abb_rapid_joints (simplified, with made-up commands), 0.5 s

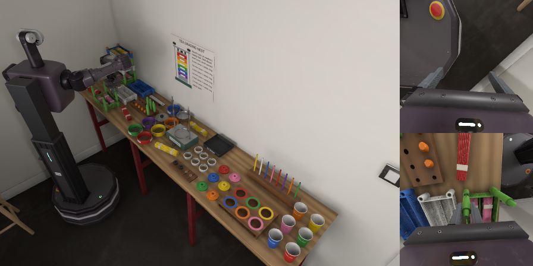R joints 102 46 -114 106 -72 3 97, 460 -210 914, 0 0 -100, -78 62 0, 19. L joints 8 21 -119 31 3 -8 117, 74 293 393, 0 0 -100, 0 100 0, 110. Torso joints 745. Base. Camera -1198 -1250 2101, 73 16 -66, 21 -98 0
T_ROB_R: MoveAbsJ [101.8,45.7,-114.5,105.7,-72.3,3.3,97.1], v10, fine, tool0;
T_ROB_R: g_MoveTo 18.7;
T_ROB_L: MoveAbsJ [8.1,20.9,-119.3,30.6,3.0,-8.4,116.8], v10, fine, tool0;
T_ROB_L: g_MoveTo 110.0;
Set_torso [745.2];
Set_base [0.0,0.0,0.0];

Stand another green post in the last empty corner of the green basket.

T_ROB_R: MoveAbsJ [99.6,45.1,-115.1,104.4,-70.5,1.8,96.5], v40, fine, tool0;
T_ROB_R: g_MoveTo 0.0;
